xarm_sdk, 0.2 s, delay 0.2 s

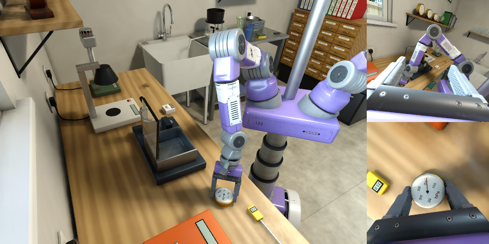R 478 -210 22, 39 2 -92, 5 -100 -1, 70. L 383 108 484, -16 -99 -7, -98 15 9, 94. Camera 990 -216 739, -76 -23 -61, -29 96 1
right.set_servo_cartesian([477.5, -209.6, 22.1, -179.7, -23.1, 2.7])
right.set_gripper_position(635)
left.set_servo_cartesian([382.8, 108.1, 484.4, 126.8, -83.3, -45.7])
left.set_gripper_position(850)

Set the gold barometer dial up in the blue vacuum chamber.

right.set_servo_cartesian([462.0, -237.8, 72.0, -179.7, -23.2, -5.8])
right.set_gripper_position(581)
left.set_servo_cartesian([382.7, 108.2, 484.5, 126.8, -83.3, -45.7])
